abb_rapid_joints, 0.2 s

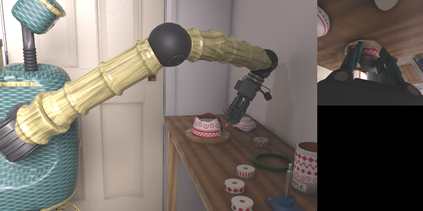R joints 124 10 52 70 151 97 70, 769 24 87, -45 0 -89, -41 -89 21, 46. Torso joints 378. Camera 457 -1226 459, 3 97 -25, 100 -3 0
MoveAbsJ [124.2,9.7,51.7,70.3,151.3,96.7,69.7], vmax, fine, tool0;
g_MoveTo 46.0;
Set_torso [378.4];

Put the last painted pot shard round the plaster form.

MoveAbsJ [123.4,9.9,51.8,70.4,151.9,96.7,69.6], vmax, fine, tool0;
g_MoveTo 37.7;
